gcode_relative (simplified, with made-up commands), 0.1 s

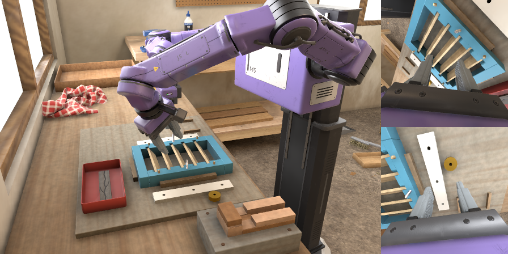R 428 -101 881, 0 0 -100, -21 -98 0, 49. L 501 80 909, -44 -20 -88, 85 22 -48, 48. Base. Camera 813 788 1309, -42 -80 -42, -88 47 -1

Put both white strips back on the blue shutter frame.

T1 G91 G1 X0.7 Y2.9 Z-4.5
T2 G91 G1 X-1.5 Y18.1 Z-0.5 A3.9 B-2.7 C9.1 S47.8
